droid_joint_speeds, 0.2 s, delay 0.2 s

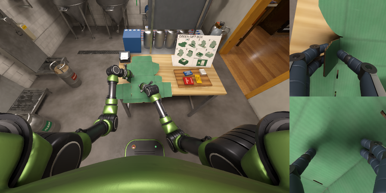R joints -23 6 99 12 -51 148, 587 -2 25, 33 0 -94, -64 -73 -23, 89, tips 0 -53 146, 12 53 147, -12 53 147. L joints -1 21 91 42 -81 87, 696 137 100, 50 -3 -86, 3 -100 5, 12, tips 0 7 145, 12 -24 147, -12 -21 147. Torso joints 593. Base. Camera 98 1 782, 50 0 -87, -1 -100 0

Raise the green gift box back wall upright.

[0.00, 0.00, 0.00, 0.00, 0.00, 0.00, 0.30, 0.000, 0.000, 0.000, 0.000, 0.000, 0.000, 0.000, 0.000, 0.000, 0.00, 0.01, -0.01, 0.00, -0.02, 0.00, 1.00, 0.000, -0.017, -0.005, 0.000, 0.013, -0.003, 0.000, 0.018, -0.003, 0.000, 0.000, 0.000, 0.00]
